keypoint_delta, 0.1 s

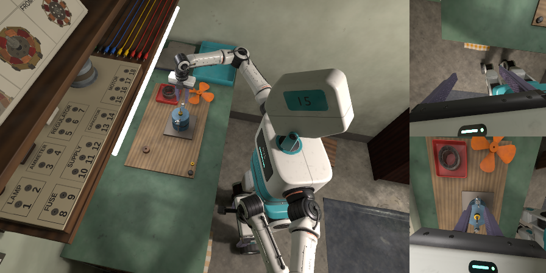R -57 1061 914, 0 100 0, 96 0 -27, 36. L 191 1023 241, 0 100 0, -9 0 100, 128. Base. Camera 2103, 5 84 54, 100 -6 0

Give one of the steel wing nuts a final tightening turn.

R502513510498501495501501507 L500500500 B500500500
